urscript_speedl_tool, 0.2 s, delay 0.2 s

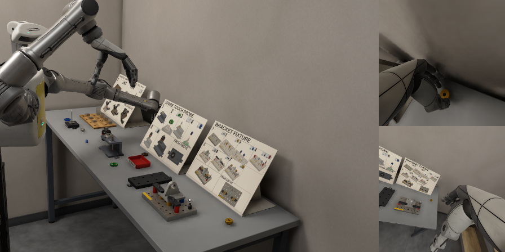R -228 273 1263, 0 100 0, 98 0 22, 104, tips 9 -10 133, 25 112 135, 7 113 135, -11 113 131. L -149 782 2367, -1 100 -5, -5 -5 -100, 35, tips 14 -25 134, 26 -77 136, 7 -76 136, -11 -44 71. Base. Camera 815, 2 31 95, 100 -7 0

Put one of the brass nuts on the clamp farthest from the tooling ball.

speedl(in_tool([0.003, -0.005, -0.002, 0.00, 0.00, 0.00]), a=5) # right
rq_move(0) # right
set_thumb([0.000, 0.000, 0.000]) # right
set_index([0.000, 0.000, 0.000]) # right
set_middle([0.000, 0.000, 0.000]) # right
set_ring([0.000, 0.000, 0.000]) # right
speedl(in_tool([-0.007, 0.000, 0.024, 0.03, 0.03, 0.01]), a=5) # left
rq_move(167) # left
set_thumb([0.000, 0.000, 0.000]) # left
set_index([0.000, 0.000, 0.000]) # left
set_middle([0.000, 0.000, 0.000]) # left
set_ring([0.000, 0.000, 0.000]) # left
set_base([0.000, 0.000, 0.00])
